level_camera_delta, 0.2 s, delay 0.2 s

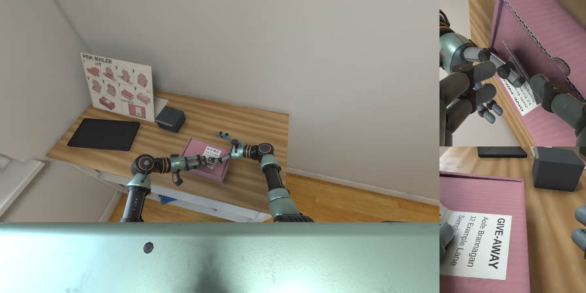R -23 678 396, -90 29 32, 29 -13 95, 110, tips 0 -64 145, 12 63 146, -12 63 147. L -80 655 297, 78 56 29, -58 81 -1, 30, tips 0 24 146, 12 -23 147, -12 -23 147. Base. Head 0 60. Camera 771, 0 86 51, 100 0 0

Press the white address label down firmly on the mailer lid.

R500516499502500497501t500499500i500500500m500499500 L500500501500500500501t500500500i500500500m500500500 B500500500
